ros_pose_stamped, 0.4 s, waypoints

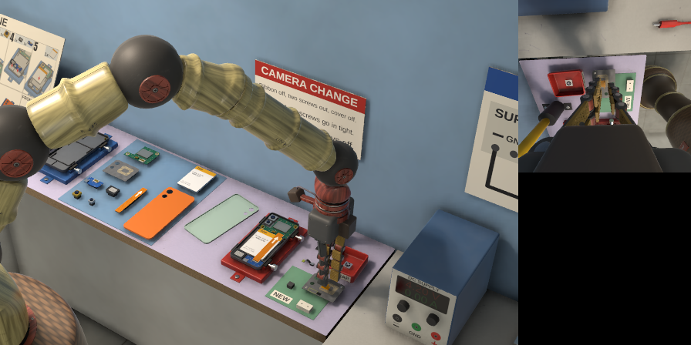R 591 -339 54, -1 0 -100, -100 -9 1, 14. Camera -438 -1000 1280, 61 49 -62, 63 -78 0
pose: {position: {x: 0.5910, y: -0.3389, z: 0.0541}, orientation: {x: 0.737, y: -0.676, z: -0.003, w: 0.001}}
gripper: {position: 0.0140}

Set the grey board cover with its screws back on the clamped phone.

pose: {position: {x: 0.5912, y: -0.3380, z: 0.0328}, orientation: {x: 0.737, y: -0.676, z: -0.003, w: 0.001}}
